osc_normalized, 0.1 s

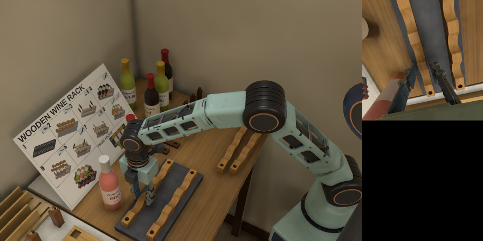R 445 368 58, 0 -1 -100, -94 -34 0, 36. Base. Camera -145 724 1070, 53 -47 -71, -65 -76 0

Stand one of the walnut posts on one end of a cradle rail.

[0.009, -0.010, 0.058, 0.000, 0.000, 0.000, 0.48, 0.000, 0.000, 0.000]
